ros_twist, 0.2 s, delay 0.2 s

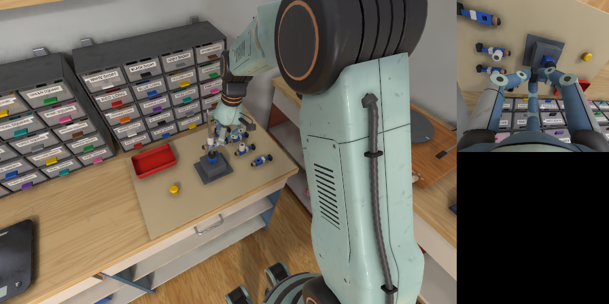R 476 -43 153, 0 14 -99, 28 95 13, 10, tips 0 -11 146, 13 8 147, -11 7 146. Base. Head -28 52. Camera 42 175 693, 55 -29 -78, -47 -88 0

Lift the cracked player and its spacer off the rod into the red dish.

twist: {linear: {x: 0.000, y: 0.000, z: 0.184}, angular: {x: 0.00, y: 0.00, z: 0.00}}
gripper: {position: 0.000}
thumb: {thumb_x: 0.000, thumb_y: 0.000, thumb_z: 0.000}
index: {index_x: 0.000, index_y: 0.000, index_z: 0.000}
middle: {middle_x: 0.000, middle_y: 0.000, middle_z: 0.000}
cmd_vel: {linear: {x: 0.000, y: 0.000}, angular: {z: 0.00}}
head: {pan: 0.00, tilt: 0.00}
